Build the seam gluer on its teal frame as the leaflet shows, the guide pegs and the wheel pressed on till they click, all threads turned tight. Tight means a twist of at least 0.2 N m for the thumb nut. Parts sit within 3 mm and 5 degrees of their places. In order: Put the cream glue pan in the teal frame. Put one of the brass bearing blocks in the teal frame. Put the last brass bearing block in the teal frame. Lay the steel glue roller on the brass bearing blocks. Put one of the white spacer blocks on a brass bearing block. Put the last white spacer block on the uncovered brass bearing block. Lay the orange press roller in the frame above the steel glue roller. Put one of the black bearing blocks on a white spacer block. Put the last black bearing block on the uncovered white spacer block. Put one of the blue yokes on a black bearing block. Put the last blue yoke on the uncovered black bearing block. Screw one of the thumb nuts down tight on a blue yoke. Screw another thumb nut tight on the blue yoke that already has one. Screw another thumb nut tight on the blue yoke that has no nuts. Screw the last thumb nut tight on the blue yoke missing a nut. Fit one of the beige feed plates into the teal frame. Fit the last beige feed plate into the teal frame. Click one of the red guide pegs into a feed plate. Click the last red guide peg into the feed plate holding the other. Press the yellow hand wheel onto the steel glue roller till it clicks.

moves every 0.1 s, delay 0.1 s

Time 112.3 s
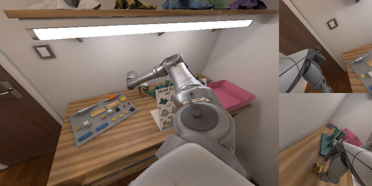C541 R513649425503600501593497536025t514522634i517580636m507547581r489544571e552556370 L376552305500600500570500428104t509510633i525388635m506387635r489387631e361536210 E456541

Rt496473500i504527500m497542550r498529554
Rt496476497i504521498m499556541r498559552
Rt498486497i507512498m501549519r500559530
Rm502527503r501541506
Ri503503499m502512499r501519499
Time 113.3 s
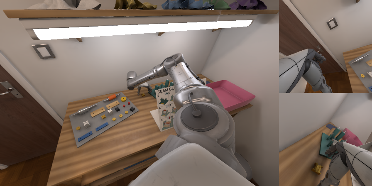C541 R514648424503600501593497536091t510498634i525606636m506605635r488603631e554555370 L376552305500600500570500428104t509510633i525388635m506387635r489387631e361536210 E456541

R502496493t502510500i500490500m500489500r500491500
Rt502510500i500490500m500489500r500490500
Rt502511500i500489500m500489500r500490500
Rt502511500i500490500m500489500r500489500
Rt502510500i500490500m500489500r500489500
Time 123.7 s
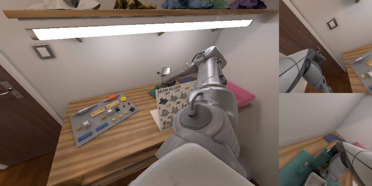C541 R577647444502600503578496562021t516532634i525569636m507570636r488574631e586545359 L376552305500600500570500428104t509510633i525388635m506387635r489387631e361536210 E456541

hold
Rt505524492i498485495m500490496
Rt502508498i499495499m500497499
Rt500499500i500501500m500501500
Rr500501500
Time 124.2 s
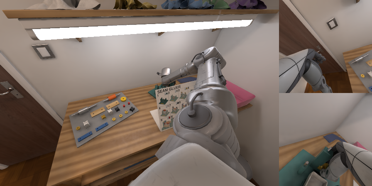C541 R577647444502600503578496562023t515531634i525570636m507571636r488574631e586545359 L376552305500600500570500428104t509510633i525388635m506387635r489387631e361536210 E456541

Ri500501500m500501500r500502500
R500499499t500500499r500502500
Rt500498500i500502500m500503500r500504500
Rt499496500i500504500m500504500r500504500
Rr500502500
Rt500498500r500499500
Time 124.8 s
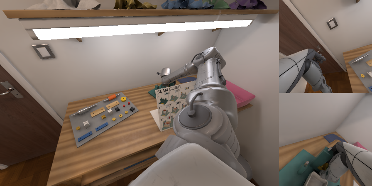C541 R577647444502600503578496562031t515527634i525575636m507575636r488579631e586546359 L376552305500600500570500428104t509510633i525388635m506387635r489387631e361536210 E456541

Rr500498500
Rr500497500
hold
Rr500498500
hold
R500497498
R500490498
R500480499
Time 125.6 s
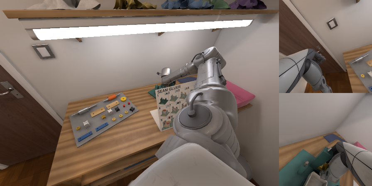C541 R577646444503600503578496562033t515527633i525575636m507576636r488575631e586545358 L376552305500600500570500428104t509510633i525388635m506387635r489387631e361536210 E456541

R500466499m500499499
R499454498500499500500i500499499
R495446498500497500500t500500501
R491444498500495500500
R482448498500491501500
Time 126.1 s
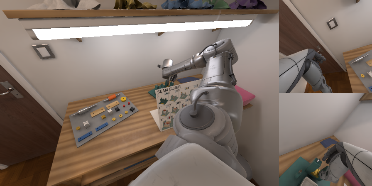C541 R575626444502600504576496564032t515526634i525574635m507575635r488575631e591536354 L376552305500600500570500428104t509510633i525388635m506387635r489387631e361536210 E456541

R474455498499486500500
R468469497499483500500
R465483497500481500500
R463495497500480501500e496496502
R463502497500480501500
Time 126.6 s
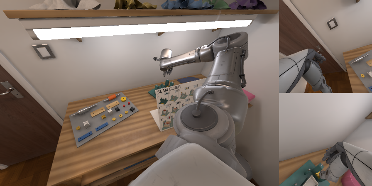C541 R559610444501600504553496585032t515526634i525574635m507575635r488575631e594529350 L376552305500600500570500428104t509510633i525388635m506387635r489387631e361537210 E456541

R463504497500481500500
R464506497500481500500
R464506497500480501500
R464506497500480501500
R464505497500481501500
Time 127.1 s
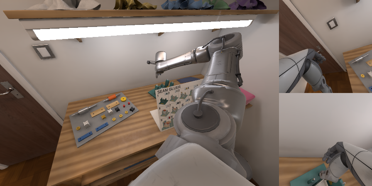C541 R539613443500600503520497598032t515526634i525574635m507575635r488575631e591531353 L376552305500600500570500428104t509510633i525388635m506387635r489387631e361537210 E456541

R464505496501481501500
R465505495501480501500
R465505494500480500500
R465505493500481500500
R465505491500481501500
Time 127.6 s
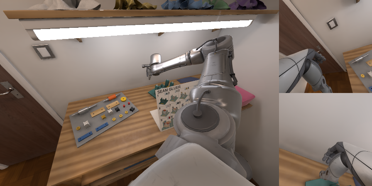C541 R521617441499600503485496599032t515526634i525574635m507575635r488575631e587534357 L376552305500600500570500428104t509510633i525388635m506387635r489387631e361537210 E456541

R466506489500480501500
R467505488500480500500
R467505487500481500500
R467505486500481501500e485502508
R467505484500480501500
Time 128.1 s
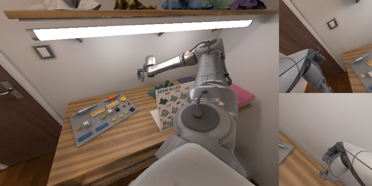C541 R505620436498600503454497589032t515526634i525574635m507575635r488575631e583536359 L376552305500600500570500428104t509510633i525388635m506387635r489387631e361537210 E456541

R467505483500480500500
R468505481500481500500
R469505479500481500500
R469505478500481501500
R469505477500480501500
